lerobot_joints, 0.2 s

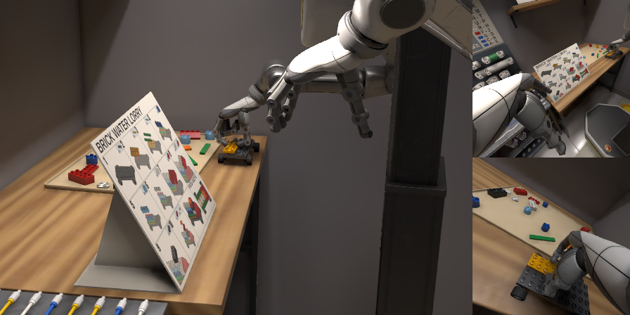R joints -25 27 -11 122 17 -53 15, 388 -336 42, 1 11 -99, 100 6 1, 13, tips 16 30 123, 18 70 124, 7 48 71, -11 45 63. L joints -56 20 83 136 117 -103 -27, 30 500 345, -7 -33 -94, -98 19 0, 104, tips 9 10 133, 25 -112 135, 6 -113 135, -11 -113 131. Torso joints 873. Base. Camera -87 1430 578, 24 -92 -30, -97 -26 2
{"right_j1.pos": -24.9, "right_j2.pos": 26.8, "right_j3.pos": -11.1, "right_j4.pos": 122.2, "right_j5.pos": 17.5, "right_j6.pos": -52.6, "right_j7.pos": 15.4, "right_grip.pos": 13, "right_thumb_x.pos": 16.2, "right_thumb_y.pos": 29.6, "right_thumb_z.pos": 122.6, "right_index_x.pos": 18.3, "right_index_y.pos": 70.2, "right_index_z.pos": 123.7, "right_middle_x.pos": 6.9, "right_middle_y.pos": 47.7, "right_middle_z.pos": 70.9, "right_ring_x.pos": -10.9, "right_ring_y.pos": 45.4, "right_ring_z.pos": 63.2, "left_j1.pos": -56.5, "left_j2.pos": 19.8, "left_j3.pos": 83.3, "left_j4.pos": 135.5, "left_j5.pos": 117.2, "left_j6.pos": -103.4, "left_j7.pos": -26.8, "left_grip.pos": 100, "left_thumb_x.pos": 8.8, "left_thumb_y.pos": 9.9, "left_thumb_z.pos": 133.1, "left_index_x.pos": 24.9, "left_index_y.pos": -112.5, "left_index_z.pos": 134.8, "left_middle_x.pos": 6.5, "left_middle_y.pos": -112.6, "left_middle_z.pos": 135.3, "left_ring_x.pos": -11.4, "left_ring_y.pos": -113.2, "left_ring_z.pos": 131.3, "t1.pos": 872.6, "forward.pos": 0.0, "left.pos": 0.0, "turn_left.pos": 0.0}

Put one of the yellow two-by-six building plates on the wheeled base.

{"right_j1.pos": -24.6, "right_j2.pos": 26.8, "right_j3.pos": -11.1, "right_j4.pos": 121.6, "right_j5.pos": 17.6, "right_j6.pos": -52.3, "right_j7.pos": 15.2, "right_grip.pos": 0, "right_thumb_x.pos": 16.2, "right_thumb_y.pos": 35.6, "right_thumb_z.pos": 120.6, "right_index_x.pos": 19.3, "right_index_y.pos": 64.2, "right_index_z.pos": 121.7, "right_middle_x.pos": 6.9, "right_middle_y.pos": 47.7, "right_middle_z.pos": 71.3, "right_ring_x.pos": -10.9, "right_ring_y.pos": 45.4, "right_ring_z.pos": 63.6, "left_j1.pos": -56.4, "left_j2.pos": 19.8, "left_j3.pos": 83.3, "left_j4.pos": 135.6, "left_j5.pos": 117.2, "left_j6.pos": -103.4, "left_j7.pos": -26.7, "left_grip.pos": 100, "left_thumb_x.pos": 8.8, "left_thumb_y.pos": 9.9, "left_thumb_z.pos": 133.1, "left_index_x.pos": 24.9, "left_index_y.pos": -112.5, "left_index_z.pos": 134.8, "left_middle_x.pos": 6.5, "left_middle_y.pos": -112.6, "left_middle_z.pos": 135.3, "left_ring_x.pos": -11.4, "left_ring_y.pos": -113.2, "left_ring_z.pos": 131.3, "t1.pos": 872.4, "forward.pos": -0.1, "left.pos": 0.0, "turn_left.pos": 0.0}
